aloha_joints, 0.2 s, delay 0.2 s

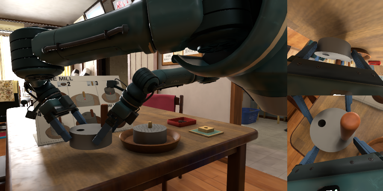R joints 77 -9 -96 85 -136 64 -119, 427 227 802, 45 41 -79, 69 -72 2, 110. L joints 79 41 -89 51 119 -103 56, 496 295 805, -44 -44 -78, 71 -71 0, 110. Torso joints 292. Base. Camera -124 472 978, 81 -58 -10, -58 -82 -1
[1.386, 0.717, -1.559, 0.891, 2.079, -1.790, 0.974, 1.00, 1.343, -0.165, -1.678, 1.491, -2.369, 1.125, -2.073, 1.00, 0.292, 0.000, 0.000, 0.000]

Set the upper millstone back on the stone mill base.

[1.463, 0.686, -1.547, 1.094, 2.183, -1.760, 1.215, 1.00, 1.442, 0.047, -1.601, 1.752, -2.327, 1.180, -2.068, 1.00, 0.291, 0.000, 0.000, 0.000]
